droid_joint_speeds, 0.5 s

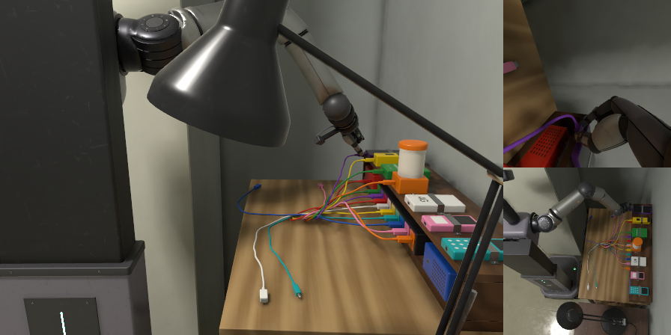R joints 125 48 -46 85 -50 39 -2, 344 -650 104, 4 -55 -83, 99 -6 9, 1, tips 11 28 104, 14 47 105, 6 38 53, -8 36 47. Torso joints 829. Base. Camera -808 -350 392, 96 1 -28, 0 -100 -1

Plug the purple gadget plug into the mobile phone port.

[-0.04, 0.07, 0.04, -0.07, 0.00, 0.05, 0.00, 1.00, 0.002, 0.001, 0.000, 0.000, 0.000, 0.000, 0.000, 0.000, 0.000, 0.000, 0.000, 0.000, 0.000, 0.000, 0.000, 0.000]
